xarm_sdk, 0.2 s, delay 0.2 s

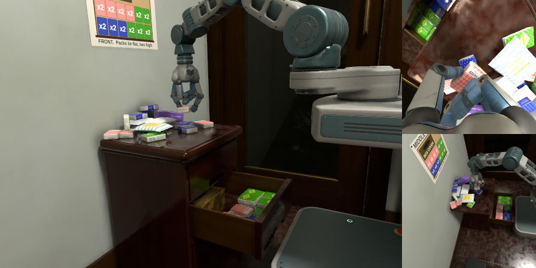R 645 -19 655, 0 0 -100, 100 -1 0, 38, tips 0 -28 158, -23 0 97, 0 29 159, 15 0 129. Base. Camera 45 853 793, 52 -83 -23, -85 -52 -4
arm.set_servo_cartesian([644.8, -18.6, 655.5, -179.9, 0.0, 89.7])
arm.set_gripper_position(200)
arm.move_thumb(0.0, -27.7, 158.3)
arm.move_index(-22.8, 0.0, 96.8)
arm.move_middle(0.0, 29.0, 158.6)
arm.move_ring(14.9, 0.0, 129.4)
base.move(0.0, 0.0, 0.0)

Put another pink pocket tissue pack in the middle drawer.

arm.set_servo_cartesian([629.4, -18.1, 655.3, -179.9, 0.0, 92.2])
arm.set_gripper_position(122)
arm.move_thumb(0.0, -26.3, 157.9)
arm.move_index(-23.6, 0.0, 98.1)
arm.move_middle(0.0, 26.1, 157.8)
arm.move_ring(17.4, 0.0, 126.8)
